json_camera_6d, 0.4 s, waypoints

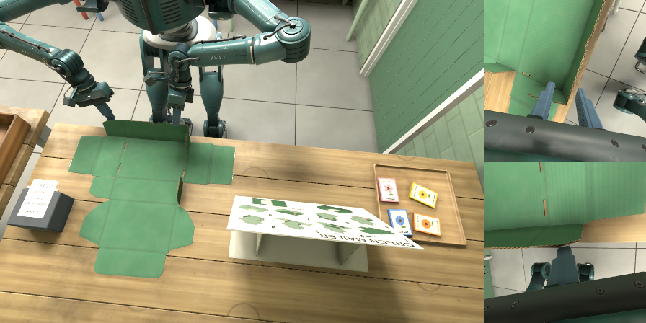R -463 -156 905, 22 64 74, -98 15 16, 0. L -216 -142 846, -23 68 69, -4 -72 69, 34. Base. Camera 829, 2 -40 -91
{"right": {"position": [-0.463, -0.156, 0.905], "rotation": [0.012, 0.757, -0.653, -0.975, 0.153, 0.159], "gripper": 0.000}, "left": {"position": [-0.216, -0.142, 0.846], "rotation": [-0.972, -0.132, -0.197, -0.042, -0.721, 0.692], "gripper": 0.034}, "base": [0.000, 0.000, 0.000]}

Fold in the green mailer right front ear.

{"right": {"position": [-0.467, -0.129, 0.929], "rotation": [-0.127, 0.696, -0.707, -0.970, 0.062, 0.236], "gripper": 0.000}, "left": {"position": [-0.228, -0.118, 0.890], "rotation": [-0.970, -0.201, -0.134, 0.046, -0.699, 0.714], "gripper": 0.032}, "base": [0.000, 0.000, 0.000]}
